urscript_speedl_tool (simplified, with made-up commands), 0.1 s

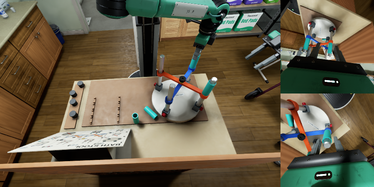R 259 477 532, -2 100 -1, 56 2 83, 46. L 470 451 440, -63 76 -14, 21 0 -98, 50. Base. Camera 766, -5 84 54, 100 5 0

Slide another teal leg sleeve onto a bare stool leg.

right: speedl(in_tool([0.019, -0.060, -0.186, 0.00, 0.00, 0.00]), a=5)
right: rq_move(150)
left: speedl(in_tool([0.000, 0.000, 0.000, 0.00, 0.00, 0.00]), a=5)
left: rq_move(140)
set_base([0.000, 0.000, 0.00])
